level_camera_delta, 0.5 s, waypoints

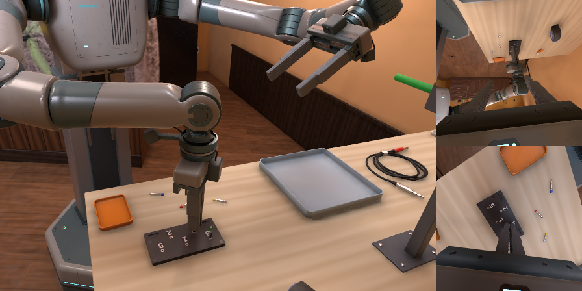R -18 464 496, 0 100 0, 24 0 97, 5. L 155 196 634, -73 57 -37, 45 0 -89, 90. Camera 499, 3 49 87, 100 -7 0

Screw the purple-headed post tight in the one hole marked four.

R500502500500641500495 L500500500
